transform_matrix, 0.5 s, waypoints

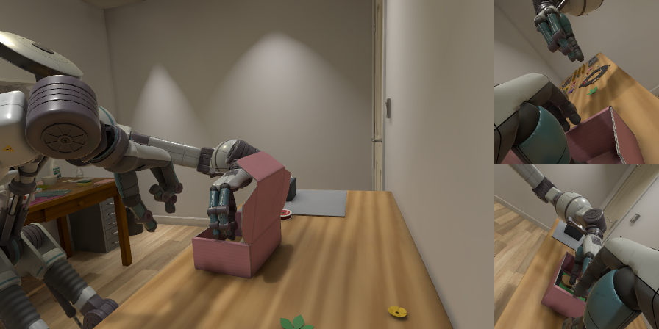R 688 -250 179, 5 26 -96, 13 96 26, 21, tips 21 29 154, 23 87 155, 9 55 93. L 748 -86 83, 13 -44 -89, -6 89 -45, 61, tips 21 -16 153, 30 -98 155, 6 -97 154. Base. Camera 1033 -727 351, -32 93 -16, 95 32 -6
right matrix: -0.991 0.128 0.047 0.688 0.136 0.956 0.260 -0.250 -0.011 0.264 -0.965 0.179; gripper: 0.021; thumb: 0.021 0.029 0.154; index: 0.023 0.087 0.155; middle: 0.009 0.055 0.093
left matrix: -0.990 -0.057 0.129 0.748 -0.108 0.893 -0.436 -0.086 -0.090 -0.446 -0.890 0.083; gripper: 0.061; thumb: 0.021 -0.016 0.153; index: 0.030 -0.098 0.155; middle: 0.006 -0.097 0.154
base: 0.000 0.000 0.000

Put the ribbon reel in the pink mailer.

right matrix: -0.991 0.128 0.047 0.688 0.136 0.956 0.260 -0.250 -0.011 0.264 -0.964 0.179; index: 0.022 0.087 0.155
left matrix: -0.972 -0.187 0.144 0.729 -0.214 0.954 -0.208 -0.032 -0.098 -0.233 -0.967 0.139; gripper: 0.065; thumb: 0.022 -0.016 0.154; index: 0.030 -0.101 0.154; middle: 0.006 -0.100 0.154
